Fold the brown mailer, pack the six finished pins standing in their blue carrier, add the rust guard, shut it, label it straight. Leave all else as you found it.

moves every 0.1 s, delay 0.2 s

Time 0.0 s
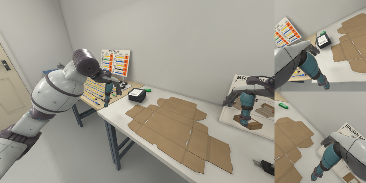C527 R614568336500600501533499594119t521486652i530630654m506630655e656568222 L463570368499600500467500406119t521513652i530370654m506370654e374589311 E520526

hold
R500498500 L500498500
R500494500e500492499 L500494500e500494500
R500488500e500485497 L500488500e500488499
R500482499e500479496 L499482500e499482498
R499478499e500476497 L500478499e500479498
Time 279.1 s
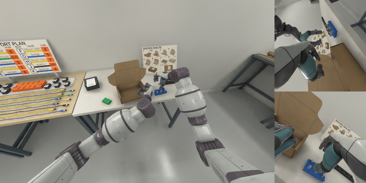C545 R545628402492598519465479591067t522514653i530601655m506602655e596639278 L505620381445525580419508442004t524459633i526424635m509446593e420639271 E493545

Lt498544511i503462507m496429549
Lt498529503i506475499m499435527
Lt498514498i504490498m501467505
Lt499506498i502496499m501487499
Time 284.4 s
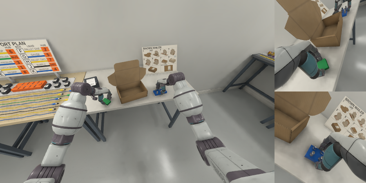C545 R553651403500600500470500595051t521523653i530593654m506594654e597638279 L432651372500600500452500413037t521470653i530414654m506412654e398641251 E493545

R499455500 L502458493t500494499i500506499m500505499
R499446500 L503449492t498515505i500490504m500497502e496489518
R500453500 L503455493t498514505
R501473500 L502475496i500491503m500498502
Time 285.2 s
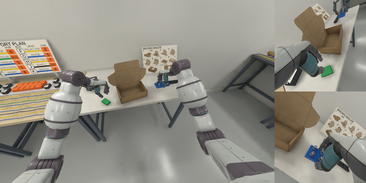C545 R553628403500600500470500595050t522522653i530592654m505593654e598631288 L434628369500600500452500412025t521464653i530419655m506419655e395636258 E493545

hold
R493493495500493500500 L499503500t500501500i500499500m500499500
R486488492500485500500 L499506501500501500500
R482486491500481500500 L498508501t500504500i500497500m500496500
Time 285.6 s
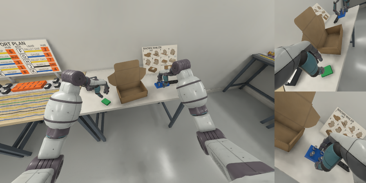C545 R553627403500600500470500595050t522522653i530592654m505593654e598631288 L434628369500600500452500412025t521465653i530419655m506419655e395636258 E493545

R480490491500481500500 L498508500500502500500t500501500i500499500m500499500
R479493493500481500500 L498508500t500504500i500497500m500497500
R478496495499481500500 L499508500500501500500t500501500i500499500m500499500
R478497497499481501500 L499508500500501500500t500504500i500496500m500496500
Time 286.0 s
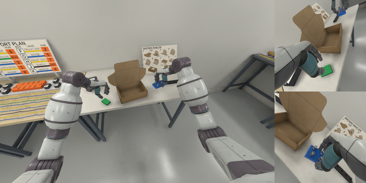C545 R546623400500600501446499584050t522522653i530592654m505593654e599628291 L433631370500600500450500413030t521467653i530417655m506417655e395637257 E493545

R477498497499481501500 L498508501500502500500t500501500i500499500m500499500
R477499497500481501500t501524495 L498508501t500504500i500497500m500497500
R477499497500481500500 L498508501500501500500t500501500i500499500m500499500
R477499497500481500500 L498508500500501500500t501504500i500496500m500496500
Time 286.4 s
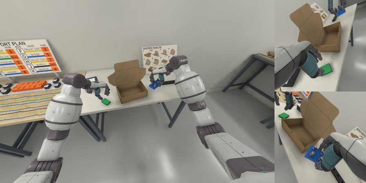C545 R538622398500600500428500569050t522522653i530592654m505593654e598626295 L432634370500600500448500414036t521470653i530414655m506414655e395637256 E493545

R477499497499481500500 L498507501500502500500t501501500i500499500m500499500
R478499497499482501500 L499507501t500504500i500497500m500497500
R478499497500482501500 L499508501501501500500t500501500i500499500m500499500
R477499497500481501500 L499508500501501500500t500504500i500496500m500496500
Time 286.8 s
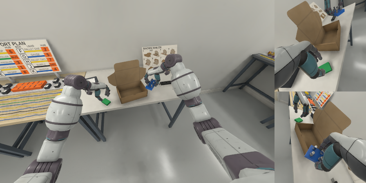C545 R527623397500600500410500544050t521522653i530592654m505593654e594622302 L432637370500600500446500416041t522473653i530411655m506411655e395637255 E493545

R477499497500481500500 L498508500500501500500t500501500i500499500m500499500
R477498497499481500500e482492515 L498509500500501500500t500504500i500497500m500497500
R477499497499481500500 L499512500500501500500t500506500i500495500m500495500
R476500497500482500500 L500515500
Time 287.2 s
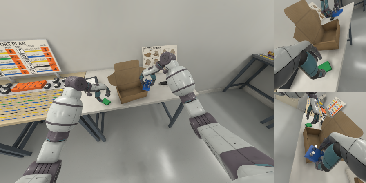C545 R518622396500600501402500518050t521522653i530592654m505593654e588619307 L431641371500600500445500416047t521476653i530408655m505408655e394638254 E493545

R477499497500482500500 L500516500
R477499496500481500500 L500517500
R478498497500481500500e488484517 L500516500
R477499497500481500500e493480518 L500513500
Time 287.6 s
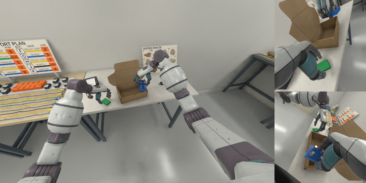C545 R508623394500600500400500491050t521522653i530592654m505593654e580615313 L431647371500600500445500417057t521481653i530403655m505403655e395639251 E493545

R479499498500483500500e491482516 L500510499
R487499498499489500500 L500505500
R495499499
hold
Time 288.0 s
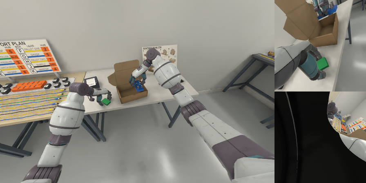C545 R500623393500600500406500466050t521522653i530592654m505593654e576609319 L431652371500600500445500417058t521481653i530403655m505403655e396640249 E493545

hold
hold
hold
hold
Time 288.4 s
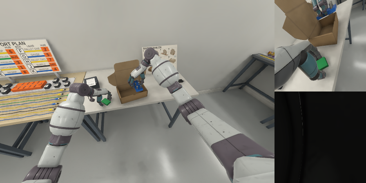C545 R499623393500600499406500465050t521522653i530592654m505593654e576609319 L431652371500600500445500417058t521481653i530403655m505403655e396640249 E493545

L500501500
L500502500
L500502499
L500502499
L500503500
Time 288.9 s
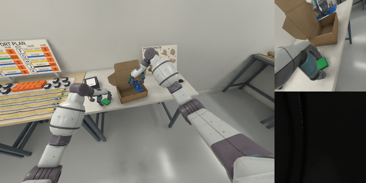C545 R499623393500600499406500465050t521522653i530592654m505593654e576609319 L431653371500600500445500417058t521481653i530403655m505403655e396640249 E493545

Rt500524496m501491498 L500500500
hold
Li500499500
hold
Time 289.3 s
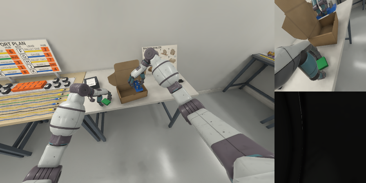C545 R499623393500600499406500465050t521522653i530592654m506593655e576609319 L431653371500600500445500417058t521481653i530403655m505403655e396640249 E493545

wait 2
Lt500499500i500501500m500501500
Lt500495500i500505500m500505500
Rt503524495i499485497 Lt500492500i500508500m500508500
Lt500489500i500510500m500510500
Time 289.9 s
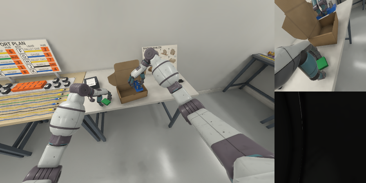C545 R499623393500600499406500465050t520522653i530592654m506593655e576609319 L431653371500600500445500417057t521481653i530403655m505404655e396640249 E493545

Lt500489500i500511500m500510500
Lt500494500i500506500m500506500
Lt500495499i500504499m500501499
Lt501485496i500509497m501504497
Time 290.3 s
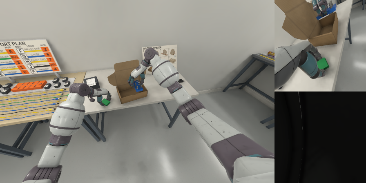C545 R499623393500600499406500465050t521522653i530592654m506593655e576609319 L431652371500600500445500417041t521474654i530413656m505413656e396640249 E493545

Lt502476494i500515496m501507497
L500496500
L500489500t502476494i499516496m500509498
L501478497
L502468494
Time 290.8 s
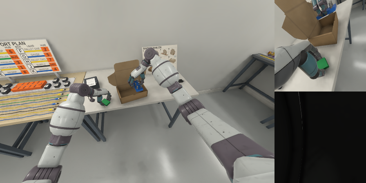C545 R499623393500600499406500465050t521522653i530592654m506593655e576609319 L431652371500600500445500417039t521473653i530413655m506413654e395640250 E493545

L507461493500503500500
L514459495500506499500
L521458499499510499500
L527458502499514499500e505485535
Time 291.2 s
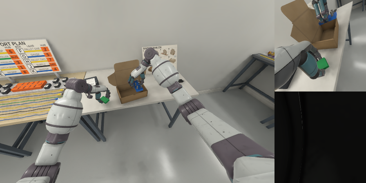C545 R499623393500600500406500465050t521522653i530592654m506593655e576609319 L433638369500600501443500418039t521473653i529413655m506414655e393637255 E493545

L521468503499512500500e506488529
L511486502
hold
hold
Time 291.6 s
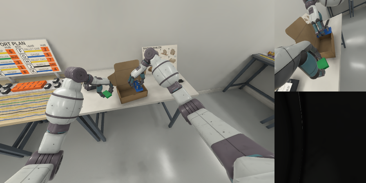C545 R499623393500600499406500465050t521522653i530592654m506593655e576609319 L441624369500600500431500428039t521473653i529413655m506414655e394632265 E493545

hold
hold
L501499500
L501499500
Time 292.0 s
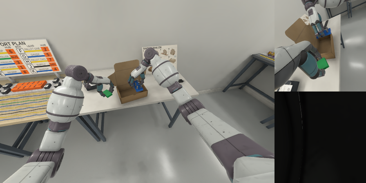C545 R499622393500600500406500465050t521522653i530592654m506593655e576609319 L442624369500600500431500428039t521473653i529413655m506414655e395632265 E493545

hold
hold
R494508515
R489518527501500500500
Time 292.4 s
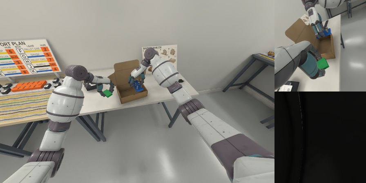C545 R499623393500600499406500465050t521522653i530592654m506593655e576609319 L442624369500600500431500428039t521473653i529413655m506414655e395632265 E493545

R490526524
R495528511
R500529502
R502527499
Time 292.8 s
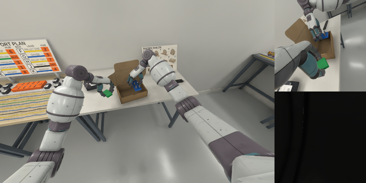C545 R496629400500600500406500465050t521522653i529592654m506593655e571606322 L442624369500600500431500428039t521473653i529413655m506414655e395632265 E493545

R502526499 L501499499
R500524500
R499520500
R500514500
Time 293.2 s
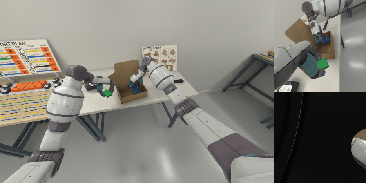C545 R496642401500600500406500465050t521522653i529592654m506593655e570611319 L442624369500600500431500428039t521473653i529413655m506414655e395632265 E493545

R500511500
R500510499
R500507499
R501503500t502519497i500489498m500494498
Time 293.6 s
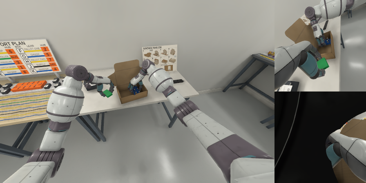C545 R496649401500600500406500465050t521522653i529592654m506593655e570612318 L442624369500600500431500428039t521473653i529413655m506414655e395632265 E493545

Rt501506499i500496499m500498499
Rt500499500i500501500m500501500
hold
Rt500499500m500501500
Ri500501500m500501500
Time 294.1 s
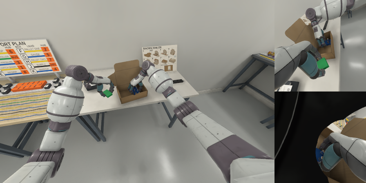C545 R496650402500600500406500465053t521521653i530593654m506594654e570612318 L442624369500600500431500428039t521473653i529413655m506414655e395632265 E493545

Rt500497500i500503500m500503500
R500500500t500497500i500503500m500503500
hold
Rt500497500i500503500m500503500
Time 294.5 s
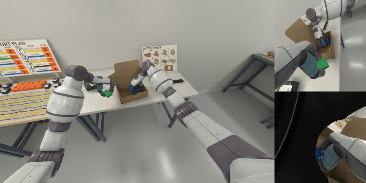C545 R496650401500600500406500465058t521518653i530596654m506597655e570613318 L442624369500600500431500428039t521473653i529413655m506414655e395632265 E493545

Rt500498500
Rt500499500
R500498500
R500490500
R500480500t500501500
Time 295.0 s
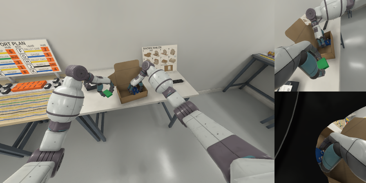C545 R496650401500600500406500465064t521515653i530599654m506600655e570613318 L442624369500600500431500428039t521473653i529413655m506414655e395632265 E493545

R500469499
R499463498 L503500502500501500500
R499456497 L519501513500506500500
R501455497499502500500t500502500i500498500m500498500 L537503525500512500500
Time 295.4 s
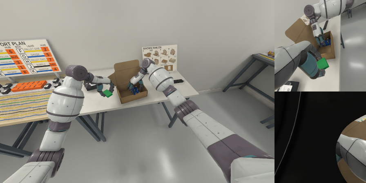C545 R496643401500600500406500465063t521516653i530599654m506600655e571611319 L442624369500600500431500428039t521473653i529413655m506414655e395632265 E493545

R511469503497508502500t500505500i500495500m500495500 L549504533500516500500
R521489510494514503500t500509500i500492500m500491500 L550504534501517500500
R527500513493518504500t500511500i500490500m500490500 L549504534501516500500
R527498513493518504500t500502500i500499500m500499500 L546505532501515500500
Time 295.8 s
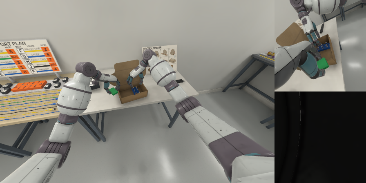C545 R498626401499600500405499469059t521518653i530597654m506598655e573607322 L454625378500600499421500439039t521473653i529413655m506414655e402629276 E493545

R526497512494518504500t501509498i500494499m500497499 L535513523501512500500
R526499512494519504500t501500500i500498500m500497500 L521523513501507499500
R526500512494519504500t500499500i500500501m500499500 L508531505501503499500e511509495
R526498512494518504500t500506500i500497500m500498500 L501532502
